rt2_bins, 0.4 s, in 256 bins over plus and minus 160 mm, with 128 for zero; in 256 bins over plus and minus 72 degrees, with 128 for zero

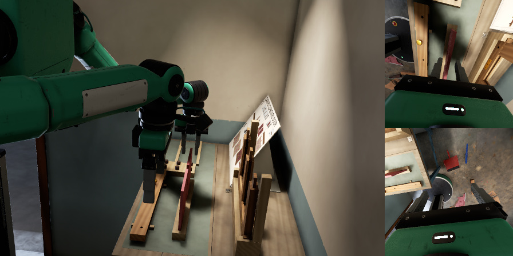R 480 -300 1138, 0 0 -100, 0 -100 0, 110. L 517 219 981, 1 0 -100, 100 0 1, 32. Base. Camera 585 -981 1519, -5 93 -35, 99 8 7

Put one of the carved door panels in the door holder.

0 128 128 128 128 128 128 0 128 128 107 128 128 128 180 128 128 128
